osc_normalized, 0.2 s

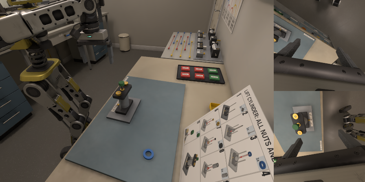R 430 -315 266, 1 0 -100, -98 19 -1, 110. L 400 -25 360, 0 0 -100, 0 100 0, 110. Base. Camera 595 -898 526, -1 80 -60, 100 -3 -5

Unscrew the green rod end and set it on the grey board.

[0.000, 0.000, 0.000, 0.000, 0.000, 0.000, -1.00, -0.001, -0.003, 0.002, 0.000, 0.000, 0.000, -1.00, 0.304, -0.004, -0.058]
